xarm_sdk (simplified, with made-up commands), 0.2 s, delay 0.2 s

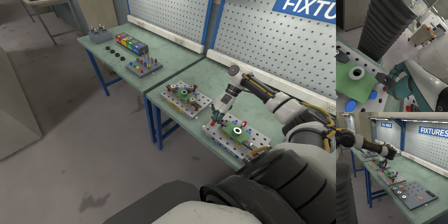R 305 -487 961, 0 0 -100, -23 97 0, 21, tips 15 30 124, 24 65 125, 7 66 125, -10 42 56, -22 42 51. Base. Head -30 50. Camera 58 -45 1535, 56 -32 -77, -50 -87 0
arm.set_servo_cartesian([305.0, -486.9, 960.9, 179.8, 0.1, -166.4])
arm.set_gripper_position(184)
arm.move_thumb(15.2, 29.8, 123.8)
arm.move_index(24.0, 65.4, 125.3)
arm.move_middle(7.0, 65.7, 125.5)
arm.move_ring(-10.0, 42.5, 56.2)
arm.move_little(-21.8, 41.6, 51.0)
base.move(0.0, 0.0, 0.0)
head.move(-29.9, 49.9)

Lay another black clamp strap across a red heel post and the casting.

arm.set_servo_cartesian([303.6, -488.0, 953.0, 179.8, 0.1, -167.0])
arm.set_gripper_position(51)
arm.move_thumb(16.5, 48.9, 117.8)
arm.move_index(22.5, 56.6, 123.0)
arm.move_middle(6.3, 55.5, 121.9)
arm.move_ring(-10.3, 41.9, 56.4)
arm.move_little(-21.1, 40.8, 51.4)
